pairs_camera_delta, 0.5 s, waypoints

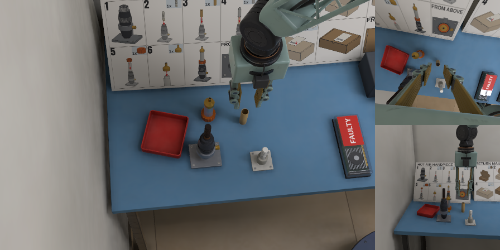R 154 -67 1374, -1 41 91, 99 -9 5, 44. Camera 1362, 1 -42 -91

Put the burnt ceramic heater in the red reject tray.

position x=-44 y=-1 z=-104 rotation rx=-0.3 ry=+0.4 rz=-0.2 grip=-5
